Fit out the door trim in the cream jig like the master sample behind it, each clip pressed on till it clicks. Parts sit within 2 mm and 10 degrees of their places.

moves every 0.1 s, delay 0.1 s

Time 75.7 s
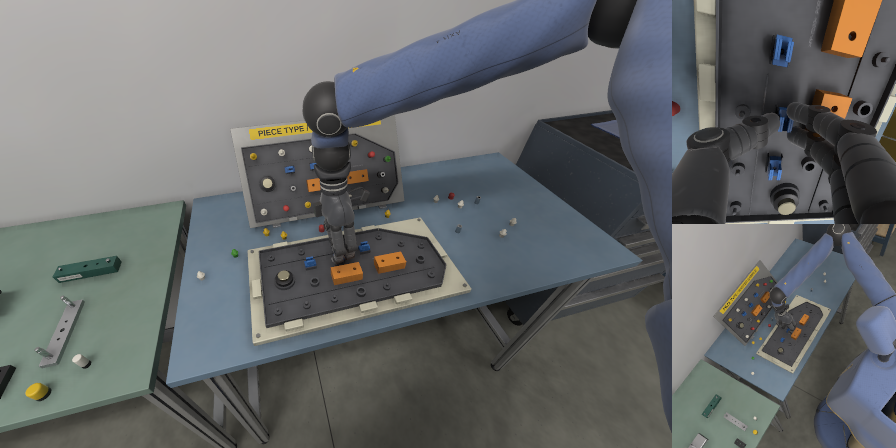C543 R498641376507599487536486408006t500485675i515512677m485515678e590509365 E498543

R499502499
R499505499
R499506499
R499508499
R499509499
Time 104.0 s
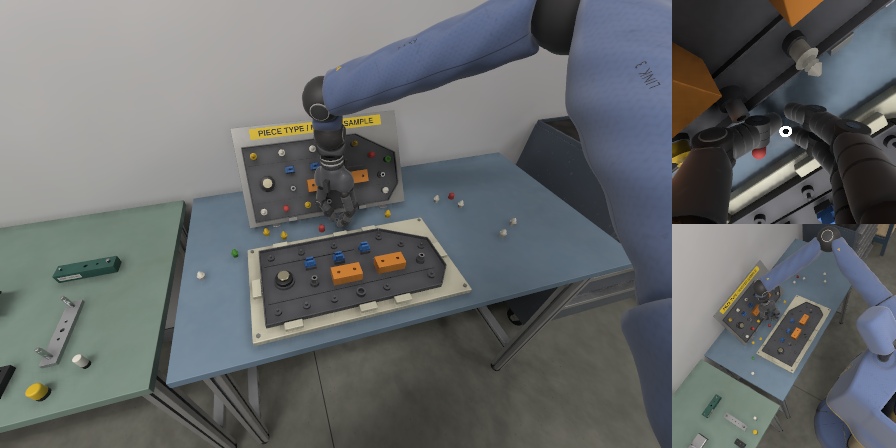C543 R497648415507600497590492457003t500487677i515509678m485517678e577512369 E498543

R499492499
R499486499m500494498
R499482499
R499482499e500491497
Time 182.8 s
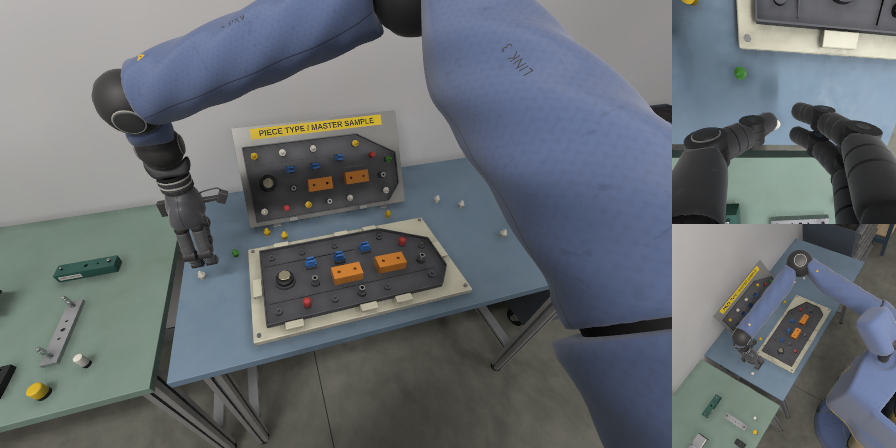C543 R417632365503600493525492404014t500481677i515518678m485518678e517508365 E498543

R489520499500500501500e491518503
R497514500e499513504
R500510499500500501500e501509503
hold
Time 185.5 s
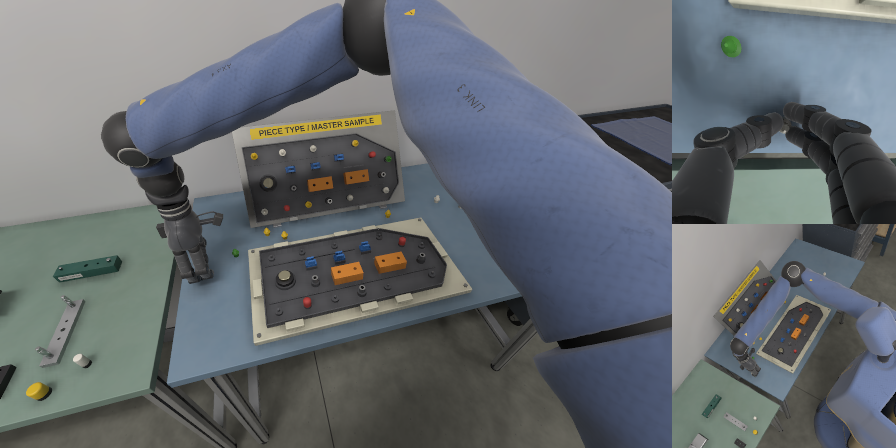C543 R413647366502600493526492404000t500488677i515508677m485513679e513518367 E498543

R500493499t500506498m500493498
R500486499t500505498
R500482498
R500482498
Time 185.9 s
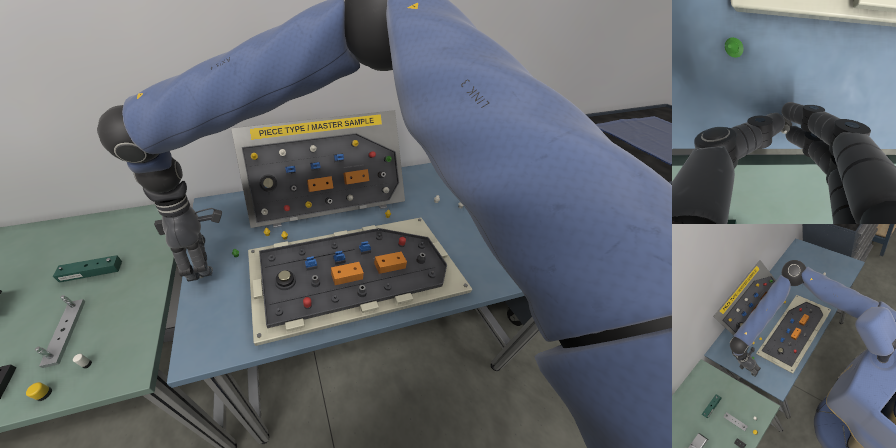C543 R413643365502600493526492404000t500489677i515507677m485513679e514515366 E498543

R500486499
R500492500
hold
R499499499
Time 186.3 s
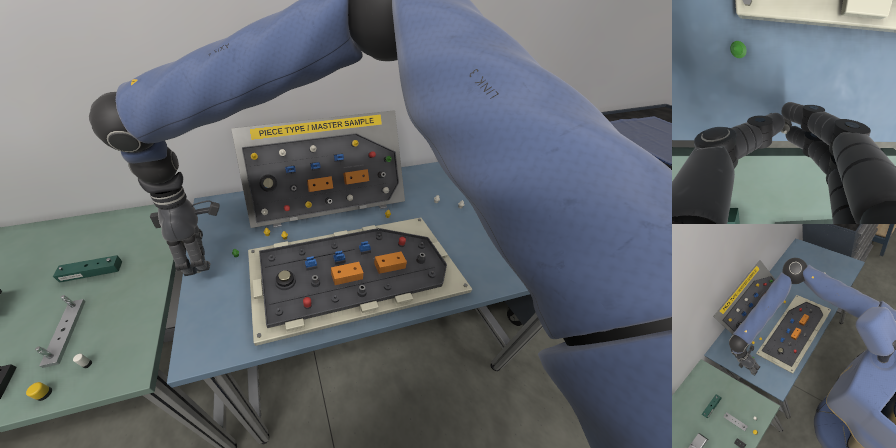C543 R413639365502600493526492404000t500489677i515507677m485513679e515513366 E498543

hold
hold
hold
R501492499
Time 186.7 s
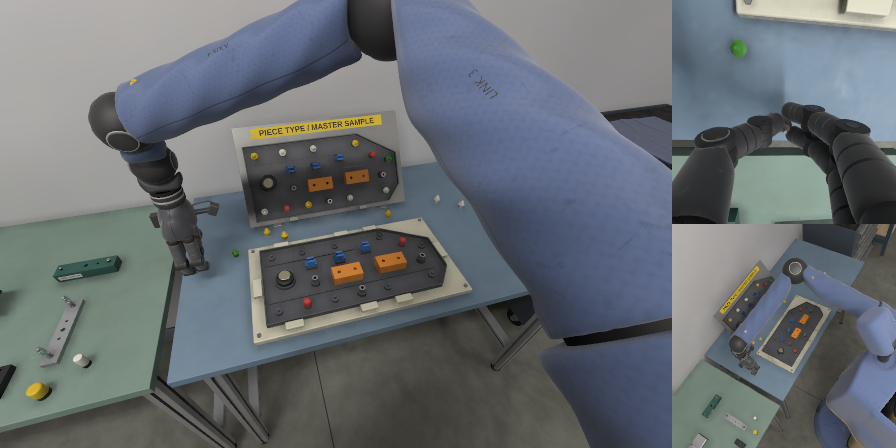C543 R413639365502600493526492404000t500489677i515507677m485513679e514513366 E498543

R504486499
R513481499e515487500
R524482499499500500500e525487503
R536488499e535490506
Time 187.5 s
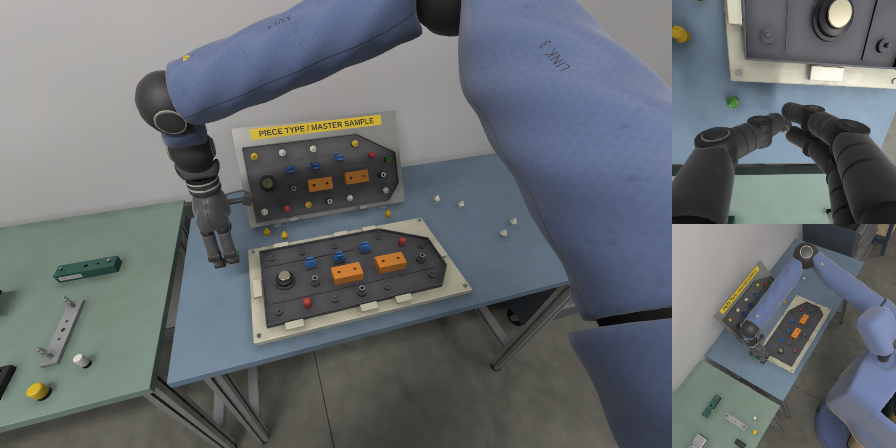C543 R438632365501600492526492404000t500489677i515507677m485513679e540506368 E498543

R556500498e554499503
R556499498e552497500
R556500499e554498498
R555499499e553499496
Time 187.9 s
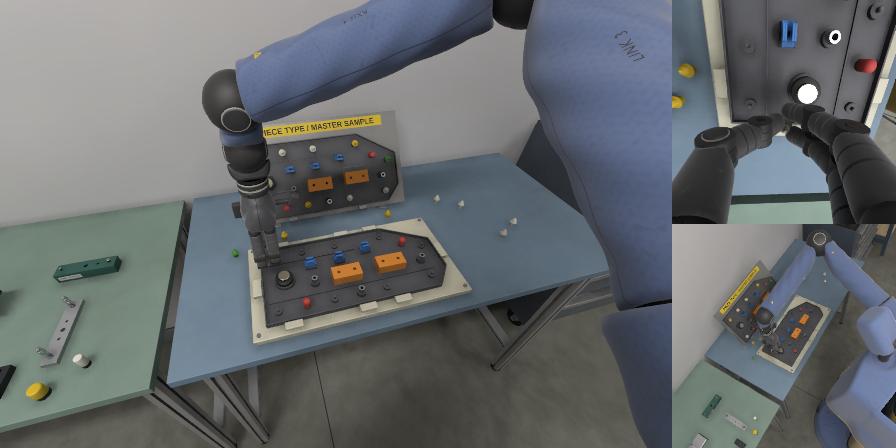C543 R462632365501600492526492404000t500489677i515507677m485513679e563504368 E498543

R555499499e553499494
R556499499e554498491
R556499498499500499500e553500489
R555499498e554501487
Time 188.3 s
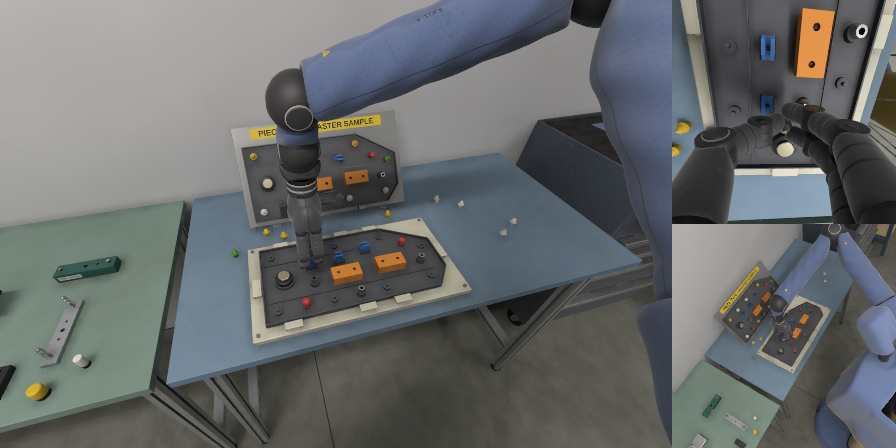C543 R486632365501600492526492404000t500489677i515507677m485513679e585503364 E498543

R556499499e554500484
R556499499e553499481
R556499499e554500479
R556499498e553503477
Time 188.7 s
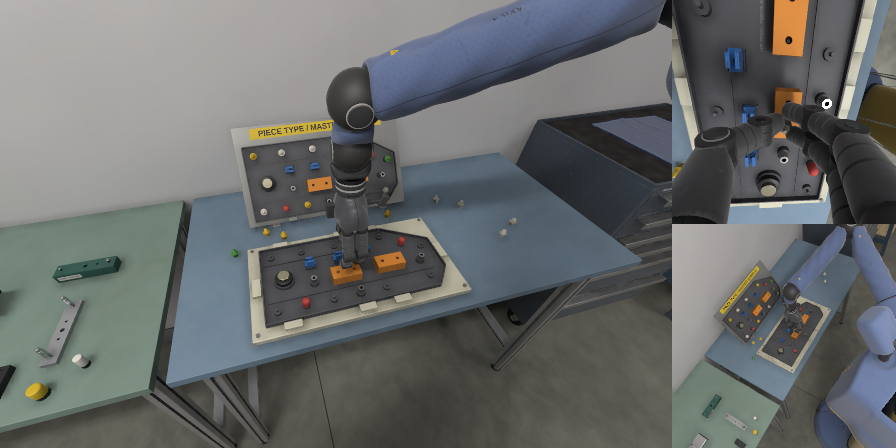C543 R510632365501600492525492404000t500489677i515507677m485513679e608503356 E498543

R555500499e550504476
R556500499e552505473
R555499499500500500500e550505470
R554499498e548506468
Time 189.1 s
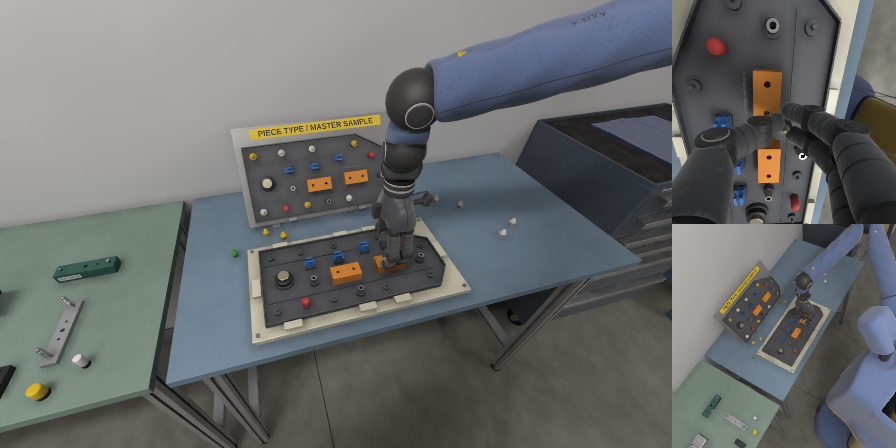C543 R533632365501600491526491404000t500489677i515507677m485513679e629505345 E498543

R551498499e543506469
R544498499e535507473
R535500499e526507479
R526502499e520507484
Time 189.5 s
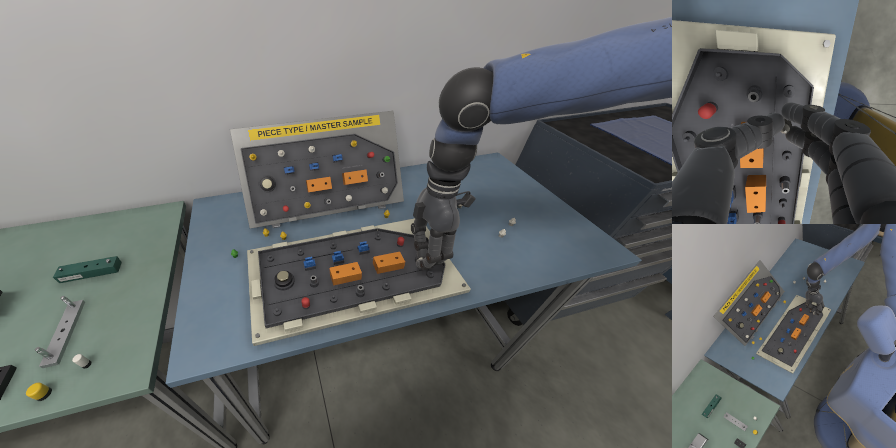C543 R552632365501600491526491404000t500489677i515507677m485513679e644507333 E498543

R518505499
R509508499
R502510499499500499500
R499507499
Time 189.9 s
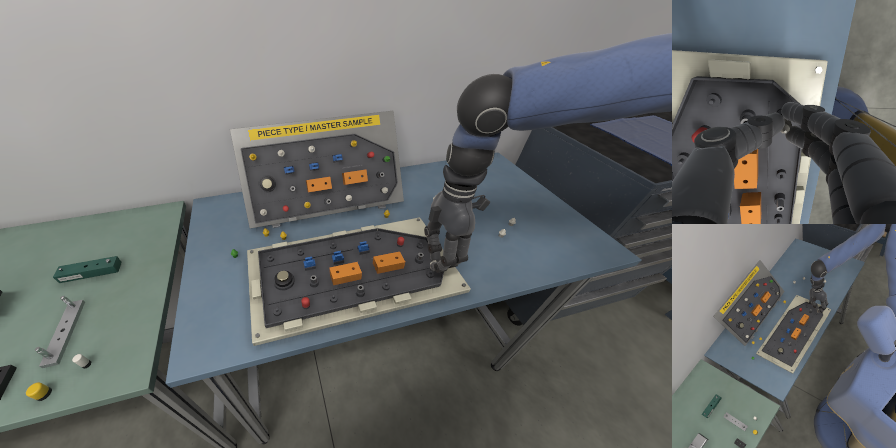C543 R557636365501600491525491404000t500489677i515507677m485513679e648510331 E498543

R499504499
R499501499
hold
hold
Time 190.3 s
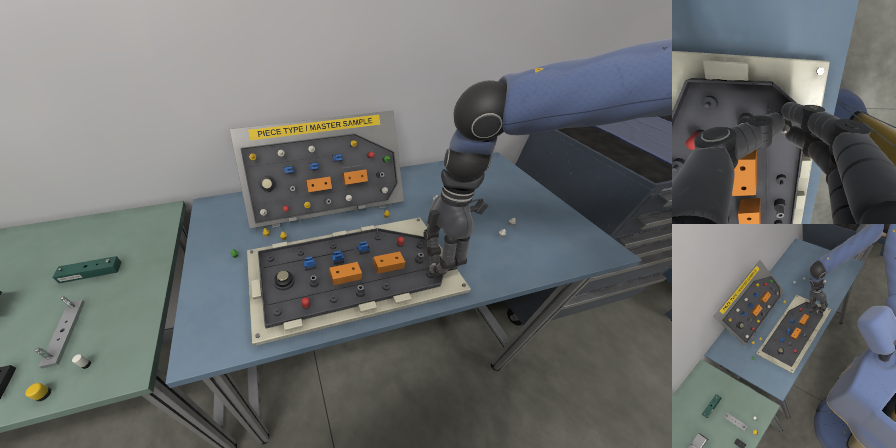C543 R557637365502600490525490404000t500489677i515507677m485513679e648510331 E498543

hold
hold
R498499499
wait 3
R498498499t500504499m500492497
R497499499
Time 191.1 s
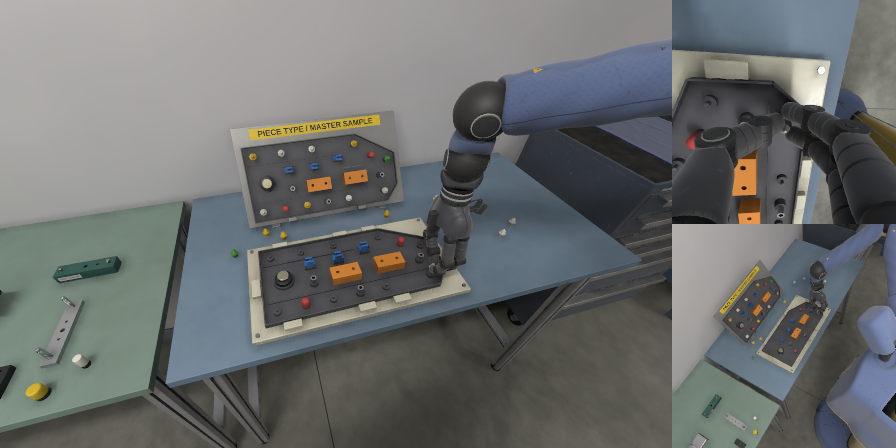C543 R557637365502600490525490404000t500489677i515507677m485513679e647510332 E498543

R497500499
R498501499
R499501499
R499502499
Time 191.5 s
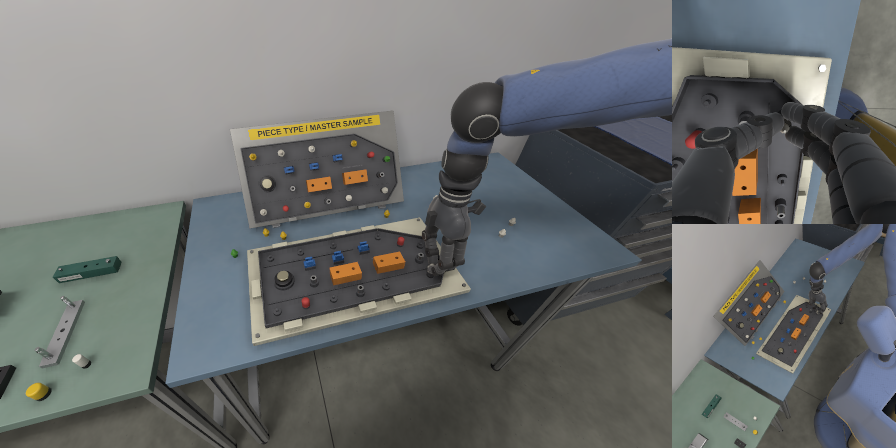C543 R556638365502600490525490404000t500489677i515507677m485513679e647511332 E498543

R499502499
R500504499
hold
hold
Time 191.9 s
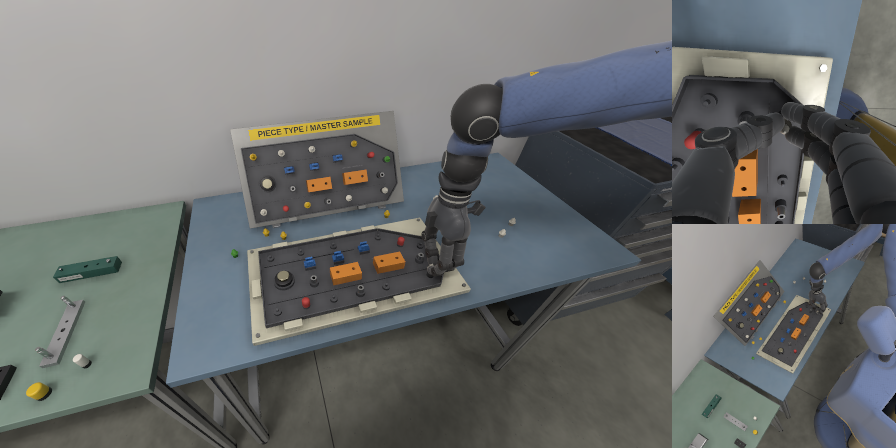C543 R556639365501600490526490404000t500489677i515507677m485513678e647511333 E498543

R501500498502500501500
R502498497504500502500
R502498497503500502500
R500499497
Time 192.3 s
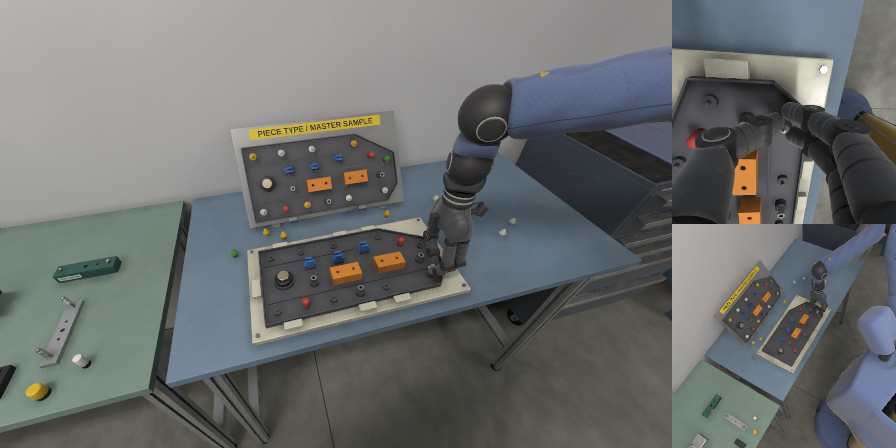C543 R557638365499600494526494404000t500489677i515507677m485512678e650512330 E498543

R498500499
R498501499
R499502499
R500502499
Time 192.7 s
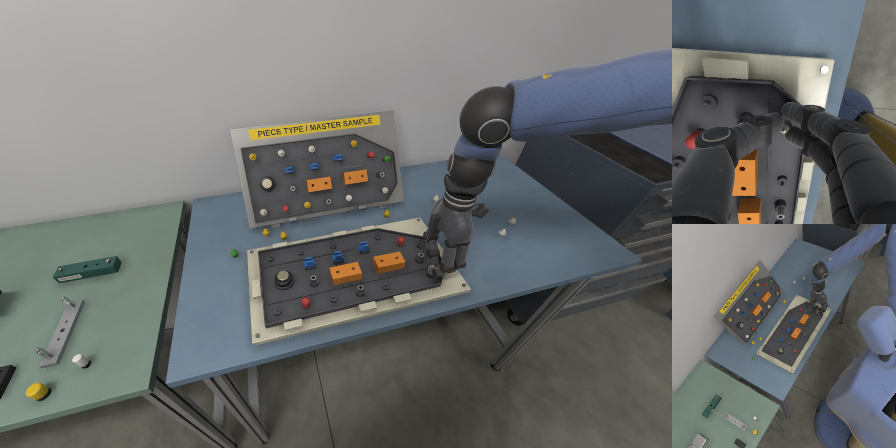C543 R557639364499600494526494404000t500489677i515507677m485512678e650513330 E498543

R500501499
R499500499
hold
hold
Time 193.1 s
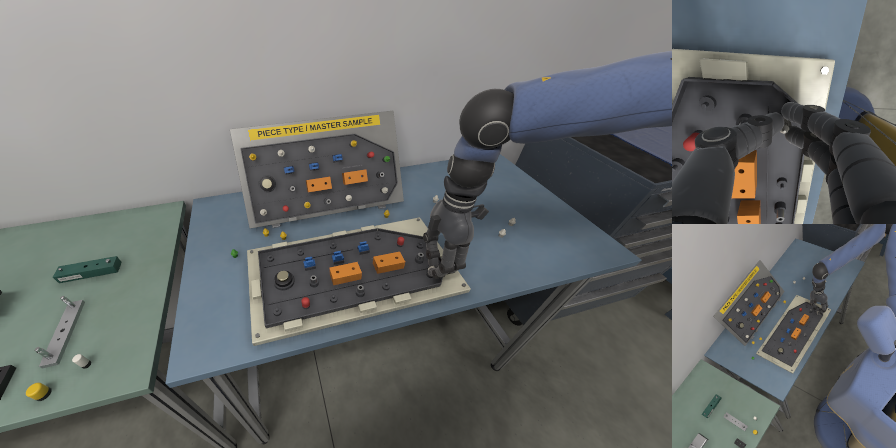C543 R557640365499600494526494404000t500489677i515507677m485512678e650513330 E498543

R499502499
R499505499e501502500
R499507499
R499509499
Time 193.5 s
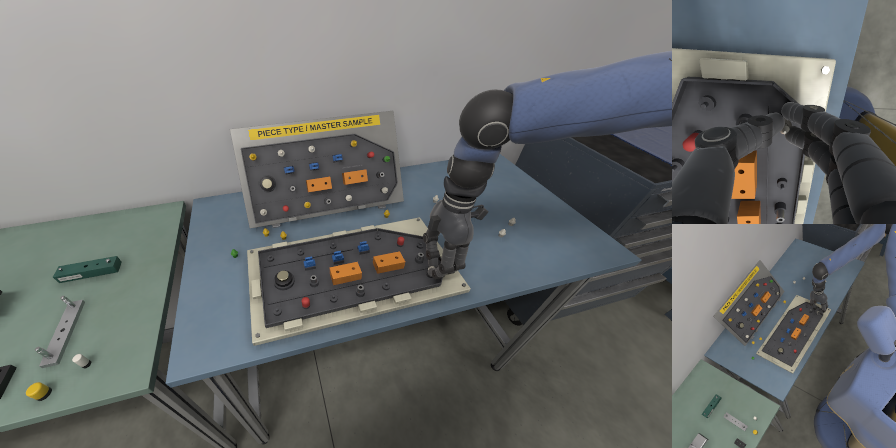C543 R557640365499600494526494404000t500489677i515507677m485513678e650513330 E498543

R500510499
R500511498t500505498m500494499
hold
hold
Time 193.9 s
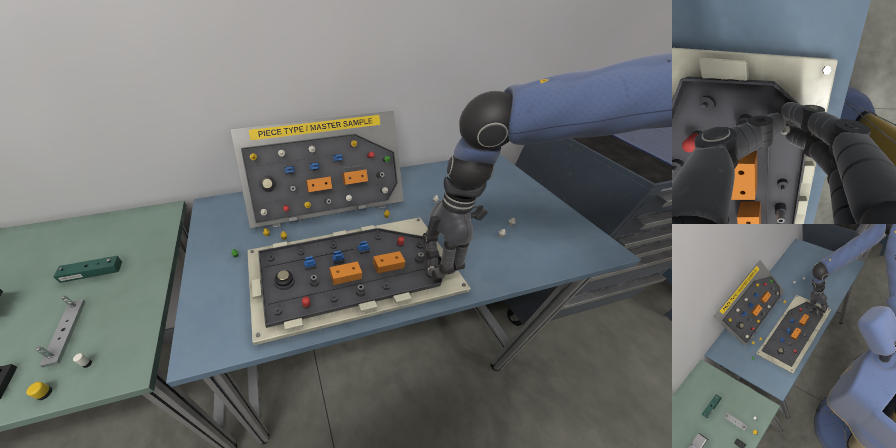C543 R557641365498600494526494404000t500490676i515507677m485513677e651513331 E498543

R500505498t500502499m500496500
R500500498t500500501m500499500
R500499498t500498500i500502500m500501500
R499498498t500497500i500503500m500503500
R499495498t500496500i500505500m500504500
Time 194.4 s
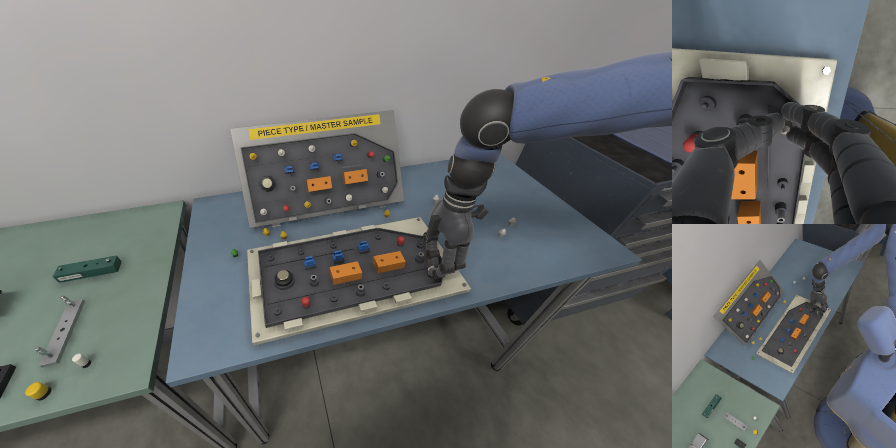C543 R557640365498600494526494404000t500489676i515507677m485514678e651513330 E498543

R499491498t500490500i500510501m500508500
R499487498i500510501m500506500
R499484499t500496500i500506501m500501500
R501482500m500497500e503491493
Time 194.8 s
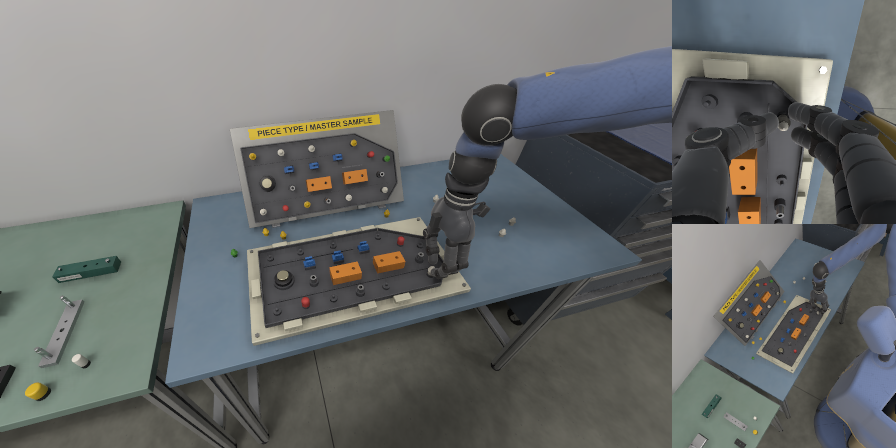C543 R557637364499600494526494404017t500480676i515517677m485521678e651511328 E498543

R503481502
R511486507
R520494512
R531498519
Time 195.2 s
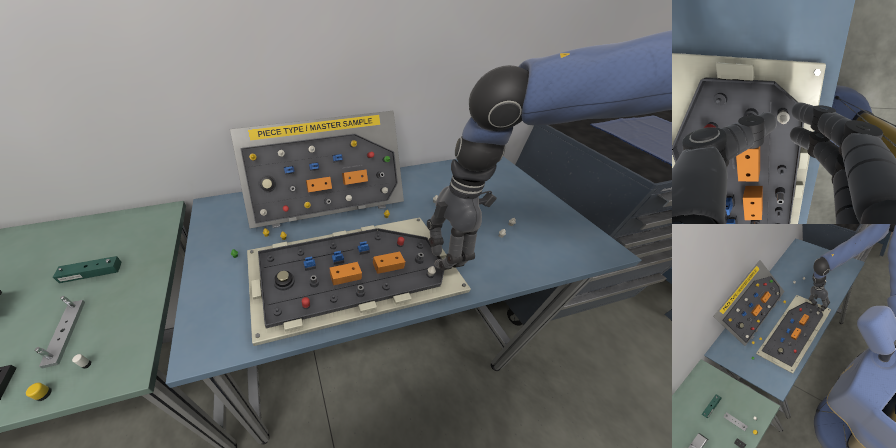C543 R560631367499600494526494404015t500480676i515518678m485518678e654509324 E498543

R540499524500501499500e514506485
R544499527e513504485
R545499528500500499500
R546499528
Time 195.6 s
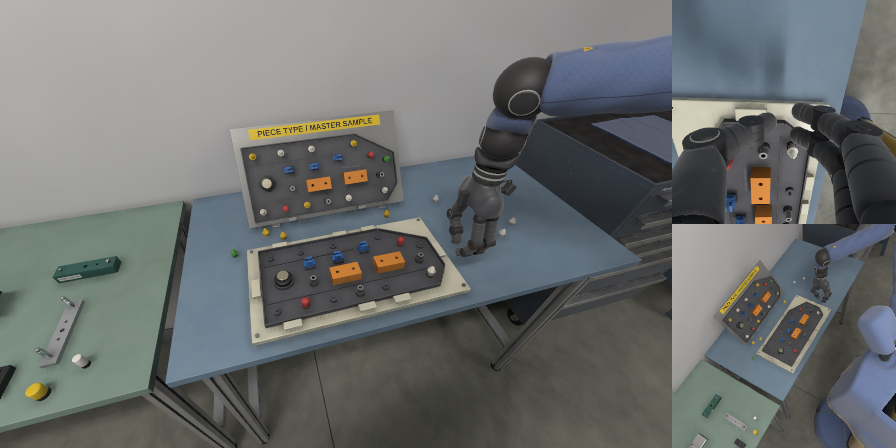C543 R575631376499600493525494403015t500480676i515518678m485518678e658510319 E498543

R546499528
R547499529501500498500e506504493
R547499528e503501496
R544498528
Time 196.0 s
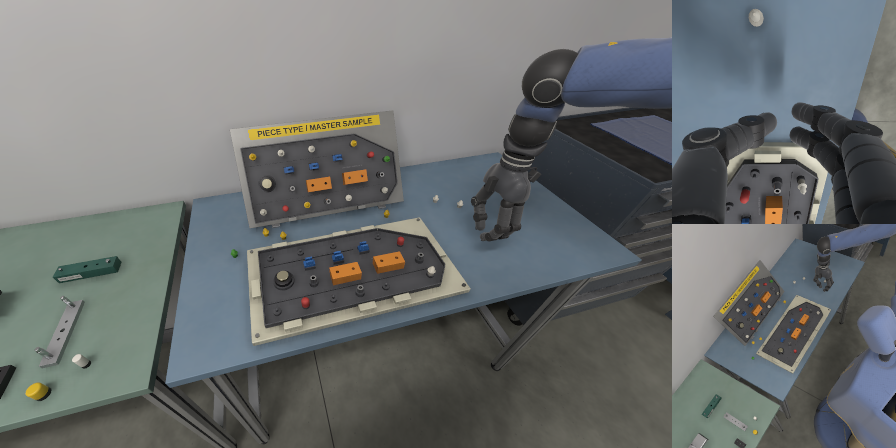C543 R594631388499600492525493403015t500480676i515518678m485518678e663513314 E498543

R542499526500500498500
R537504523
R532510520
R521517512
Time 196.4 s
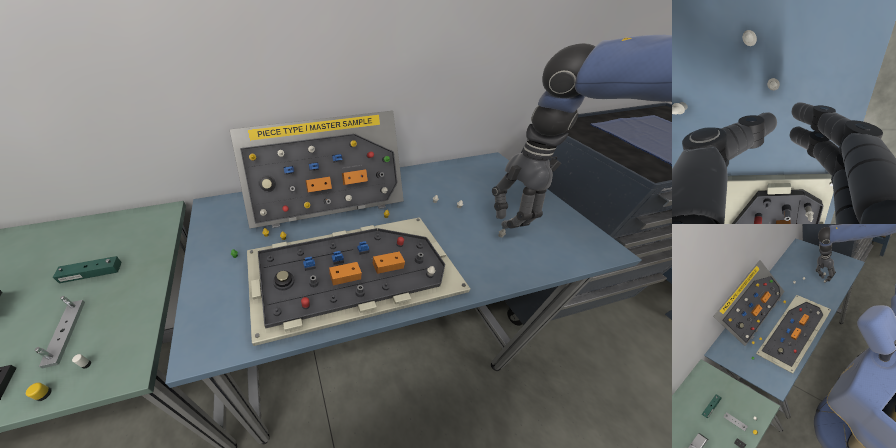C543 R614632400500600492525492404015t500480676i515518678m485518678e663515315 E498543

R511520506501500498500e498508507
R504515502e497505506
R500509501
R499504499
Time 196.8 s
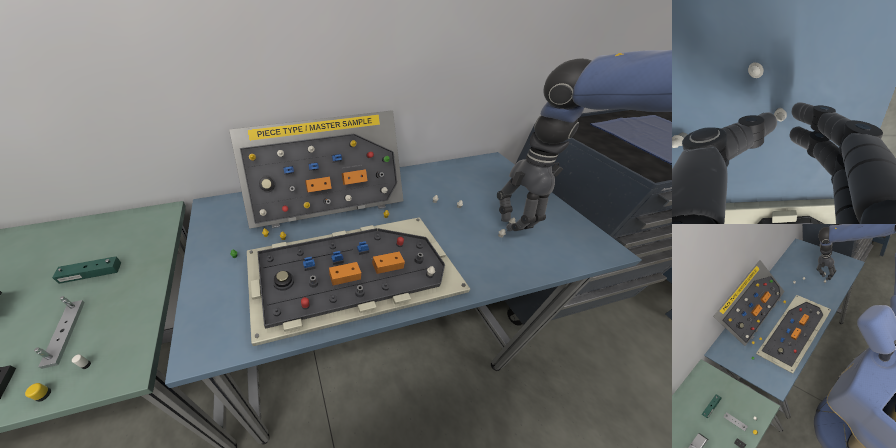C543 R619639403502600492525492404015t500480676i515518678m485518678e662517316 E498543

hold
hold
hold
R498502499
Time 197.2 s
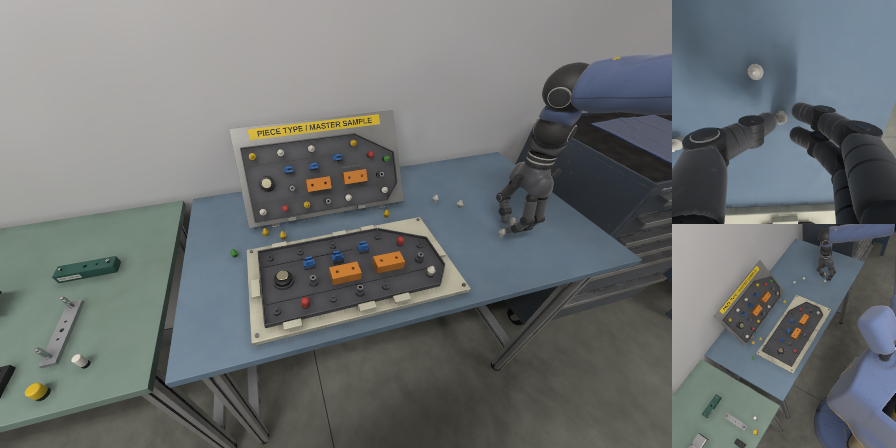C543 R619640403502600492525492403015t500480676i515518678m485518678e663517316 E498543

R498507499
R498511499
R499511499t500503500i500497500m500496500
R499508499t500504500i500496500
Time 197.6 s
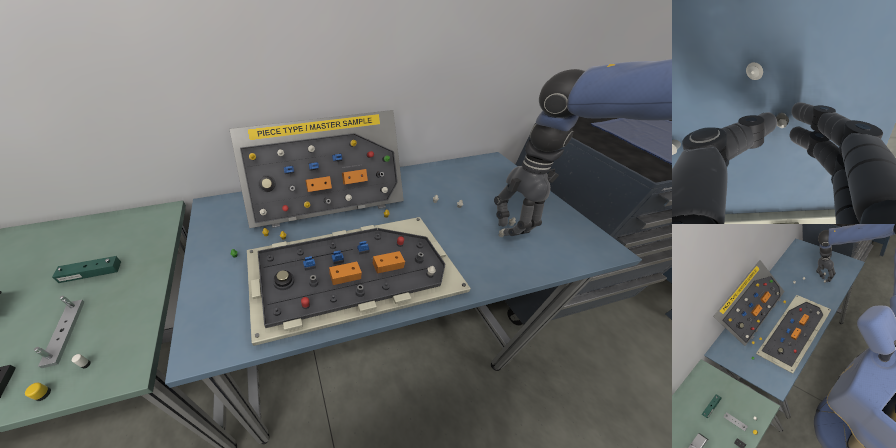C543 R618645403502600492525492404014t500481676i515517678m485517678e662519317 E498543

R499505499t500504500i500496500m500496500
Rt500504500i500496500m500496500
Rt500504500i500496500m500496500
Rt500504500i500496500m500495500
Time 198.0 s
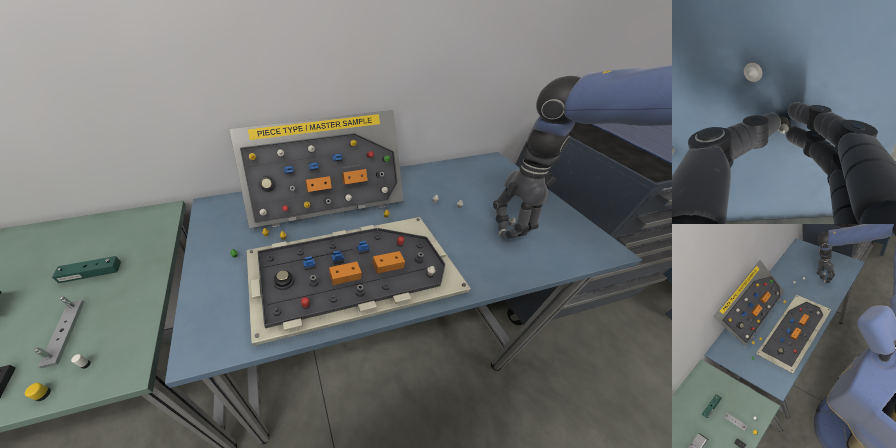C543 R618647403502600492525492404004t500486676i515512678m485513678e662520318 E498543

Rt500499500i500496500m500501500
Ri500496501
Rt500502499i500500499m500497499
R499496499t500506498i500499498m500494498
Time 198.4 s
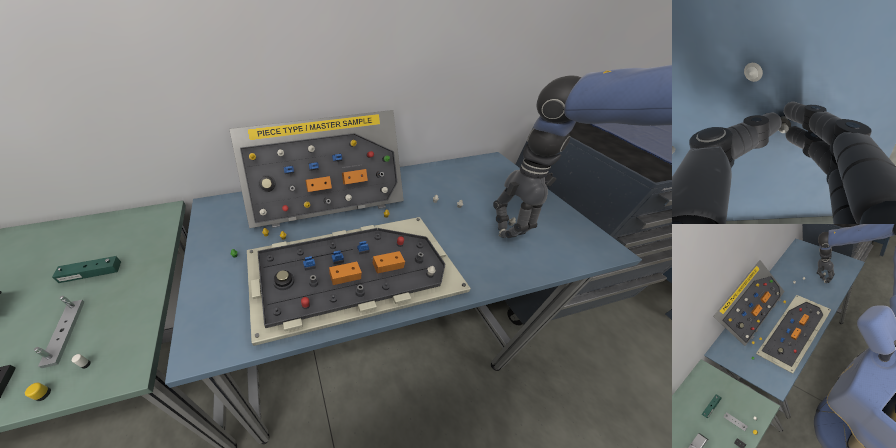C543 R618647403502600492525492404003t500485677i515509678m485513678e663520318 E498543

R499492499
R499486499i500499500
R499482499
R499482499
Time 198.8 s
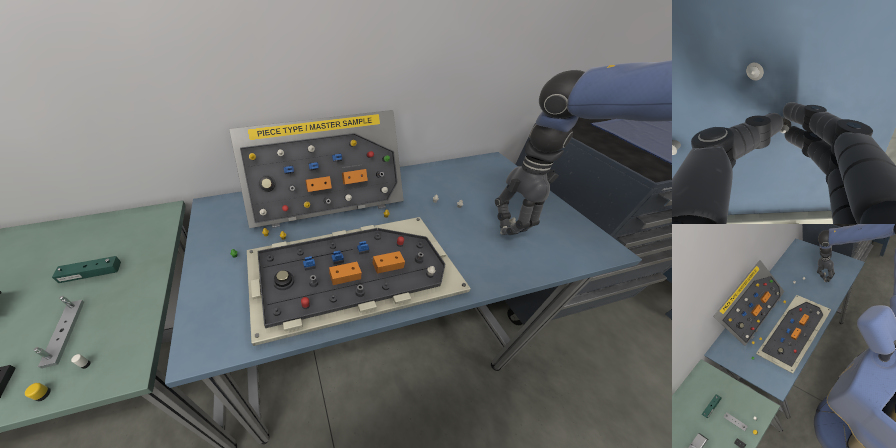C543 R618642403502600493525492403000t500488676i515508677m485512678e663519317 E498543

R499485499
R499491499
hold
hold
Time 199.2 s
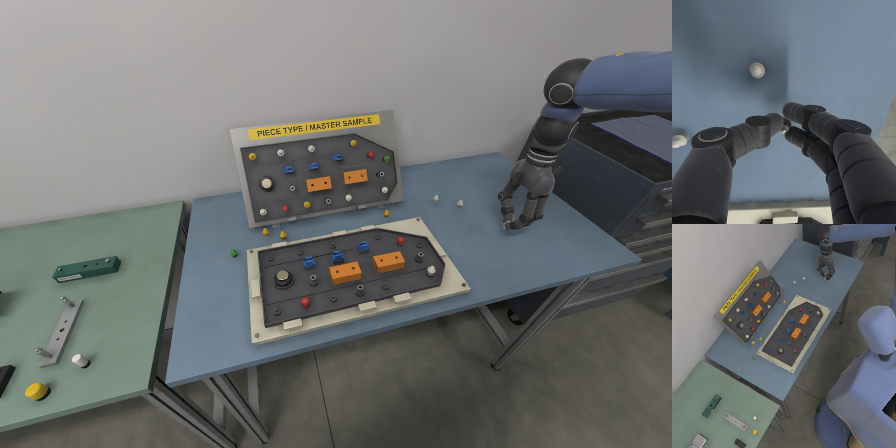C543 R618639403502600493525492403000t500488676i515508677m485512678e663517316 E498543

R498492499e497497503
R496484498e498493500
R488475494e498490498
R479472490e497489498
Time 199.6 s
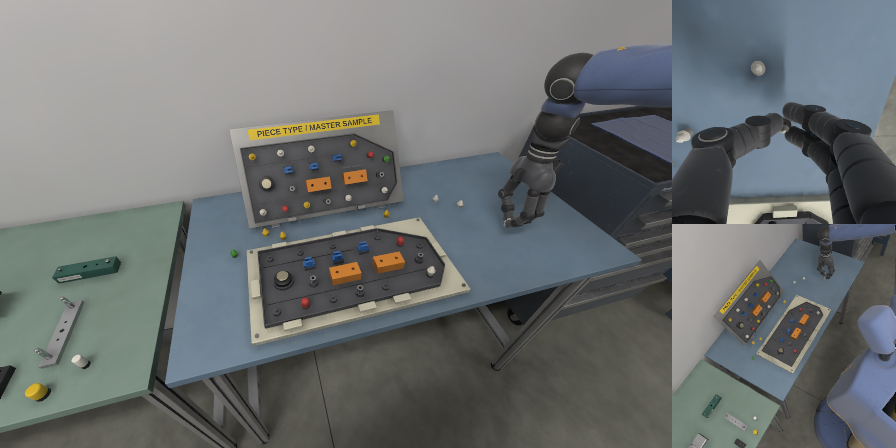C543 R616634402502600492525492403000t500488676i515508677m485512678e662514315 E498543

R467479486e495491502
R458489483e493495507
R452497479499500500500e491497511
R448499478e490497512
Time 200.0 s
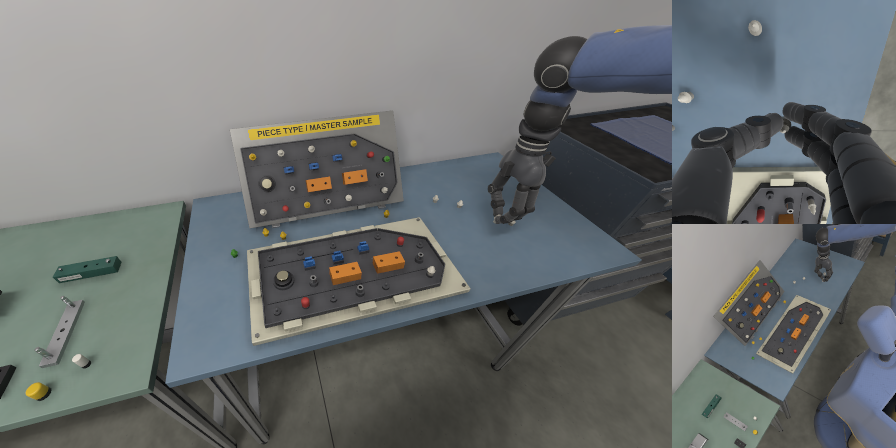C543 R601628396502600493525492403000t500488676i515508677m485512678e660511317 E498543

R446498477e488497514
R446498477e487498515
R445498477e484496517
R446499477
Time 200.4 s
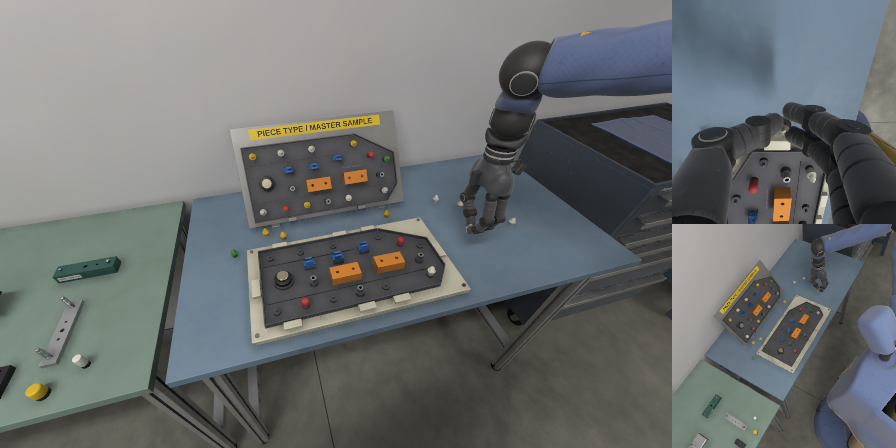C543 R582628388503600493525492403000t500488676i515508677m485512678e656509321 E498543

R445499477
R445499476e478497522
R446498477e475495522
R446498477e472495523
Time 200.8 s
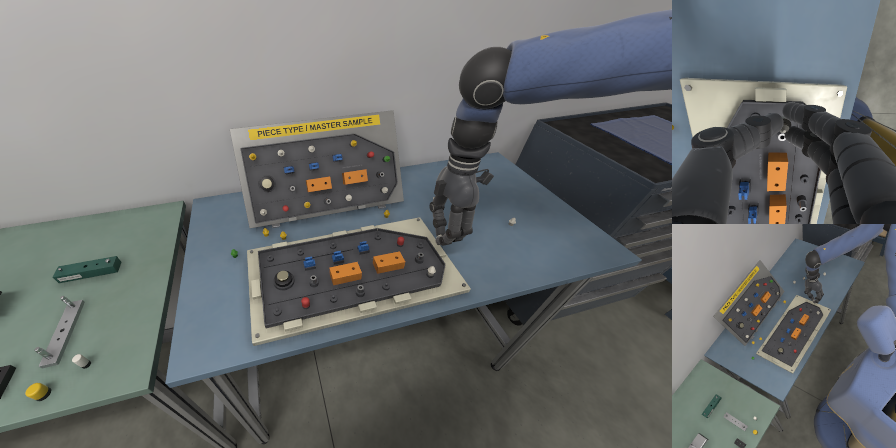C543 R557628377503600493525493403000t500488676i515508677m485512678e644505333 E498543

R445499477e471497524
R445499477e467498525
R446499477e466497524
R446498477
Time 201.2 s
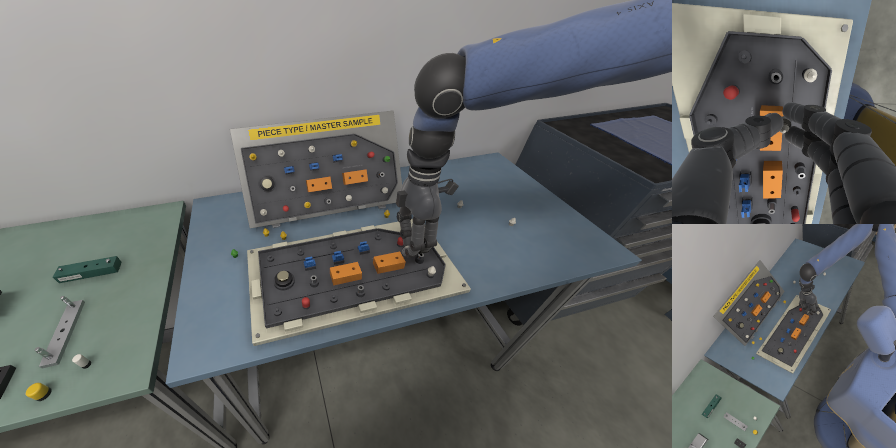C543 R535628368503600493525493403000t500488676i515508677m485512678e629502343 E498543

R445498477
R446499477
R446499477499500500500e456498523
R446499477e453498522
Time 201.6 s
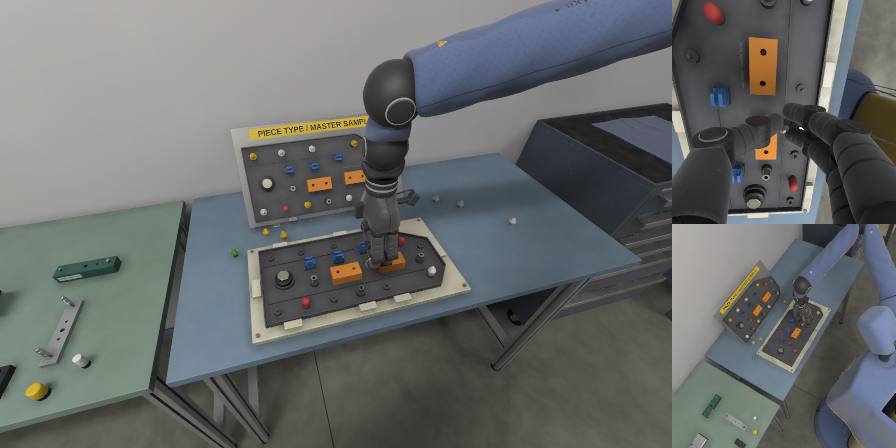C543 R513628359503600493525492403000t500488676i515508677m485512678e611501354 E498543

R445499477e452498520
R446499477e453500518
R446499477e450500516
R447498477
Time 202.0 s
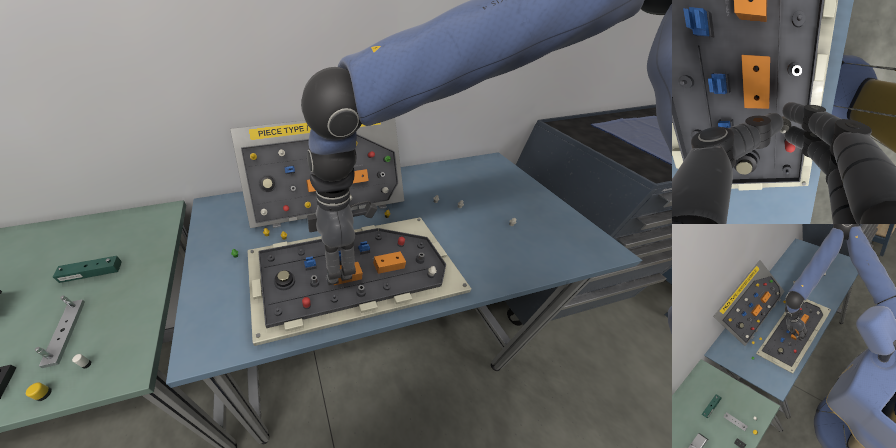C543 R491628350503600492525492403000t500488676i515508677m485512678e589499362 E498543

R449499478
R454499480
R461500483e463503507
R469501486e470502504
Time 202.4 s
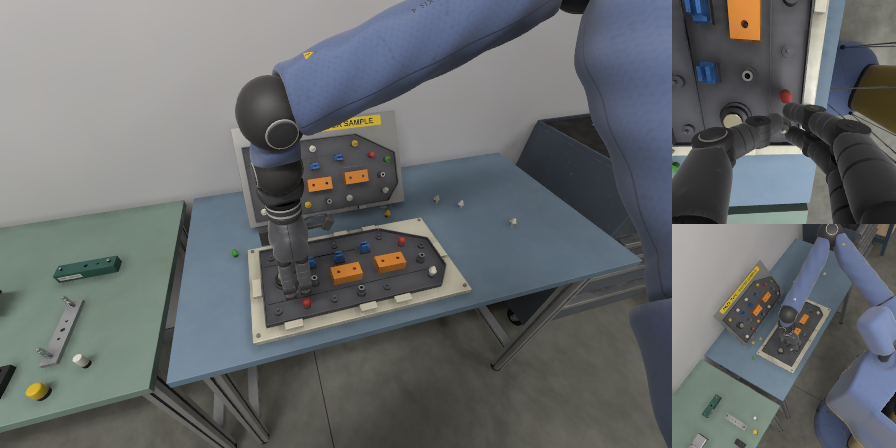C543 R472628341503600492525492403000t500488676i515508677m485512678e569500366 E498543

R479509491
R487517495
R494518497
R498514498
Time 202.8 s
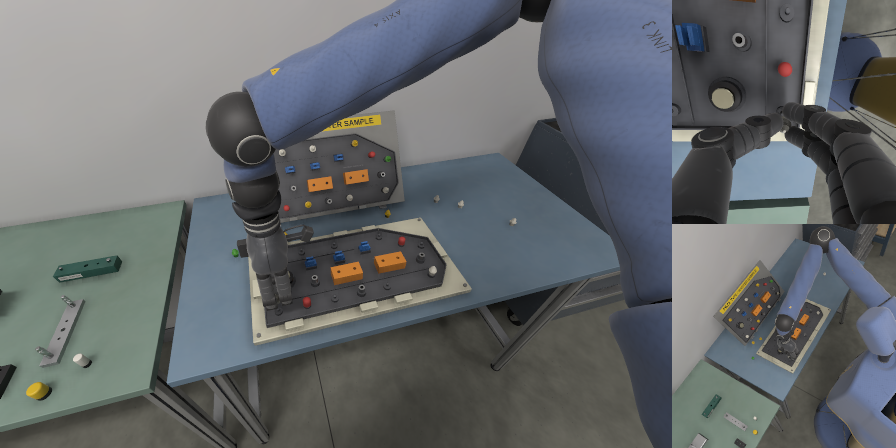C543 R466633339502600492525492404000t500488676i515508677m485512678e562502368 E498543

R500508499
R499504499
hold
R499500499
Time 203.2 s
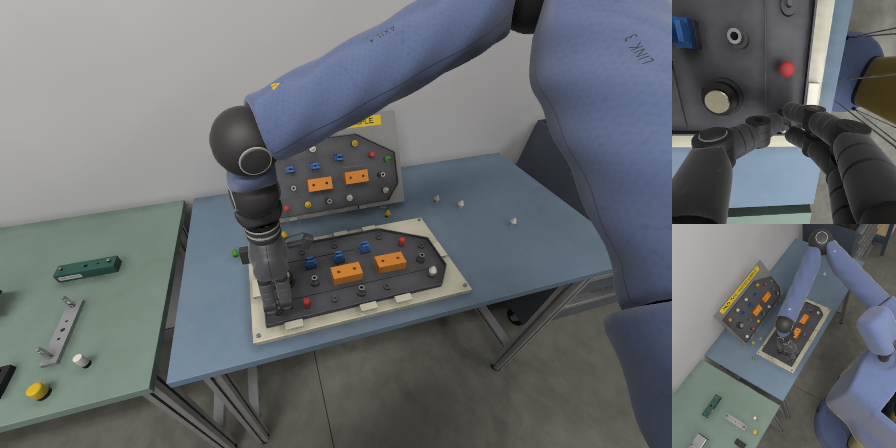C543 R466637339502600492525492404000t500488676i515508677m485512678e561506369 E498543

R499500499
hold
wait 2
R500501498m500494498
R500503498
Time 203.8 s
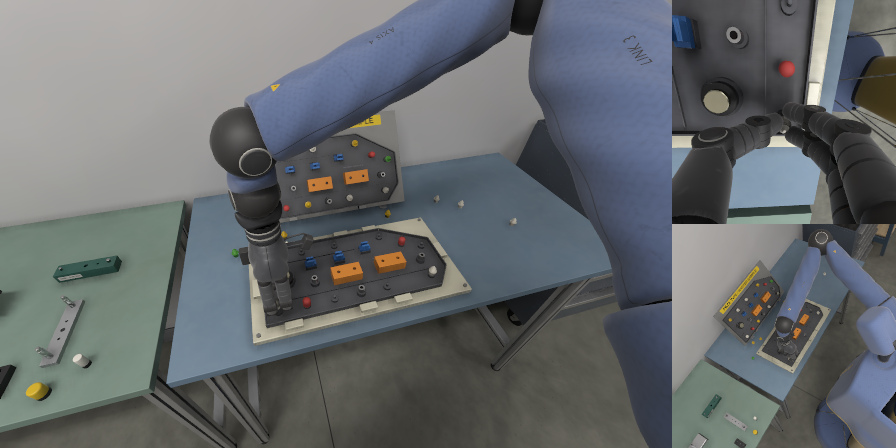C543 R466637339502600492525492404000t500488676i515508677m485512678e561506369 E498543

R500504498
R499503499
R499503499
R499503499
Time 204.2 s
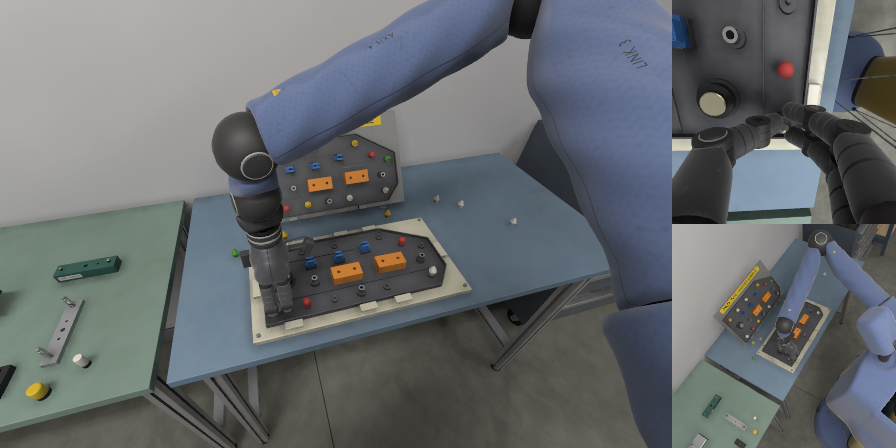C543 R466639339502600492525492404000t500488676i515508677m485512678e560508370 E498543

hold
hold
hold
R499503499
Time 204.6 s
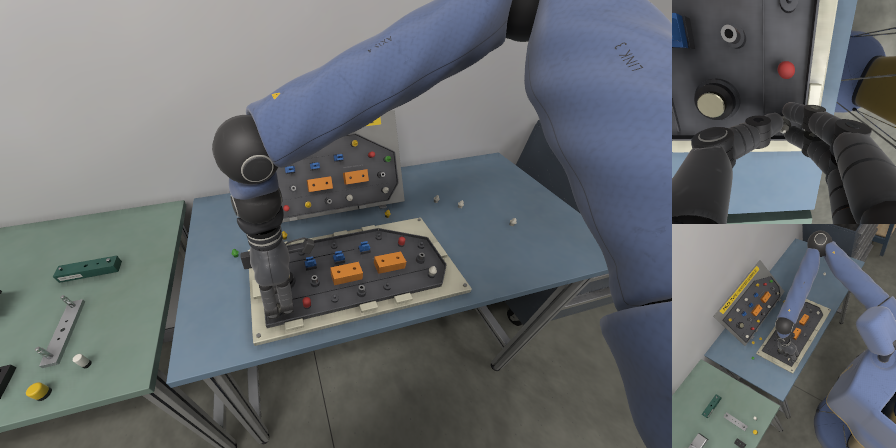C543 R466640339502600492525492404000t500488676i515508677m485512678e560508370 E498543

R499506499
R499507499
R499508499
R500510499
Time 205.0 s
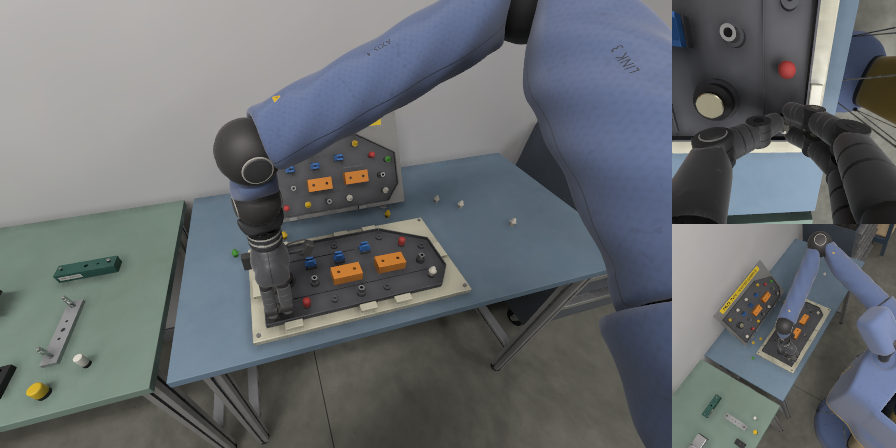C543 R466641339502600492525492404000t500488676i515508677m485512678e560509371 E498543

R500510499
R500510499
hold
hold
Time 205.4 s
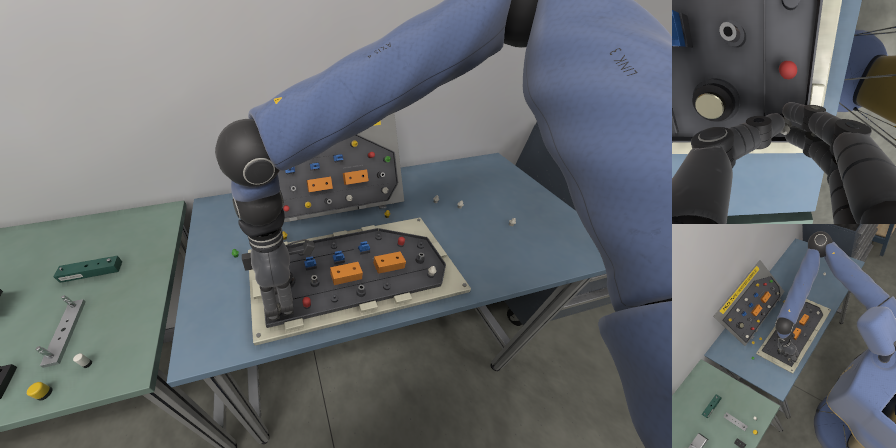C543 R465641339501600492525492404000t500489675i515508677m485513677e561510371 E498543

R500505498t500501500m500497500
R500501498t500499500m500499500e497497499
R500500498t500498500i500502500m500501500
R500499498501500499500t500497500i500503500m500503500
R500495498t500496500i500505500m500504500
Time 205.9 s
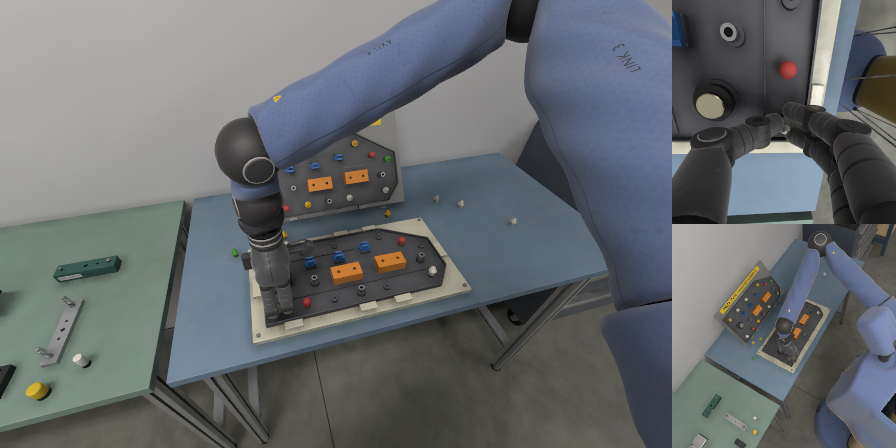C543 R466641339501600492525492404001t500488675i515508677m485513677e560508370 E498543

R499492499t500493501i500509501m500507501
R499488499t500493501i500509501
R499486499t500497501i500505501m500501501
R498482500500501500500m500499500
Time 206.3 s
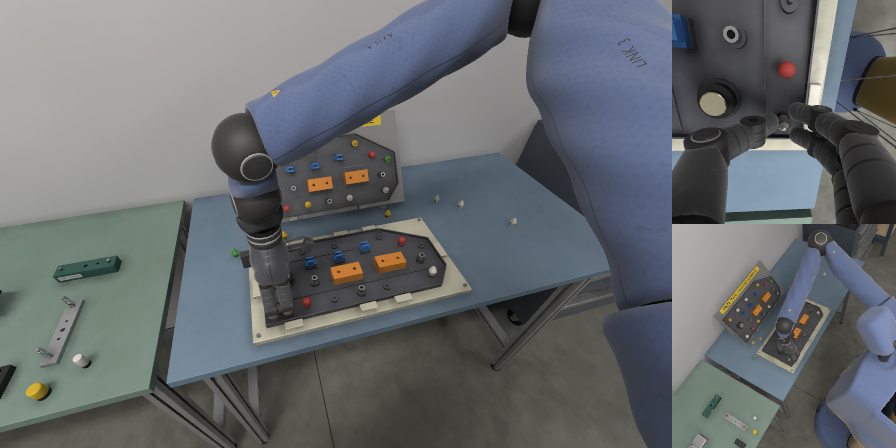C543 R466637339502600493525492403015t500481676i515517678m485519678e561505369 E498543

R496481502500503500500
R491485509500505500500
R485493517500506500500
R477498526500506500500
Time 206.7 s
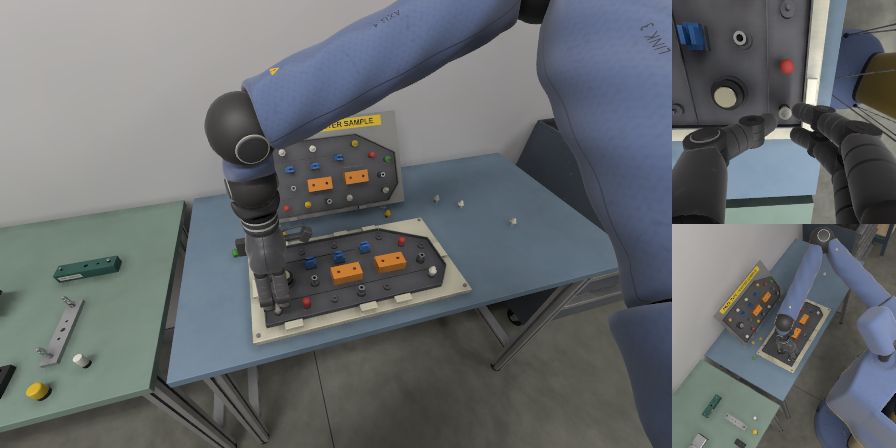C543 R463631342501600493520493402015t500481676i515518678m485518678e561503368 E498543

R471499534500506500500e481504502
R467499538500506500500e476502501
R465499541501506500500
R465499541501506500500
